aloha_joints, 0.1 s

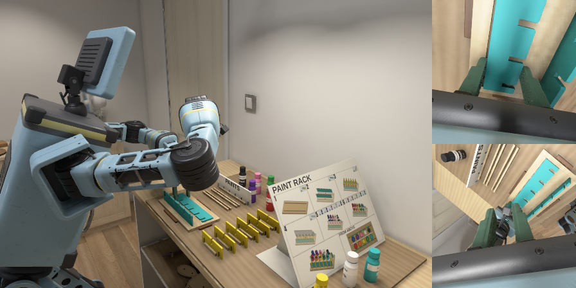R joints 130 53 -83 115 -82 77 -71, 494 -177 290, 32 33 -89, -62 -63 -46, 24. L joints 105 13 -94 91 -100 84 -11, 477 7 33, 1 0 -100, -100 0 -1, 49. Torso joints 422. Base. Camera -34 -1067 651, 52 80 -30, 84 -55 -1
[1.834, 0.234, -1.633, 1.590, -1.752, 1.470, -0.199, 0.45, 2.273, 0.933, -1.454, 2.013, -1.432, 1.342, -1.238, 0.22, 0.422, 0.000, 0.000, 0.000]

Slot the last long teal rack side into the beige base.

[1.835, 0.234, -1.632, 1.591, -1.750, 1.471, -0.198, 0.36, 2.273, 0.933, -1.454, 2.013, -1.432, 1.342, -1.238, 0.22, 0.422, 0.000, 0.000, 0.000]
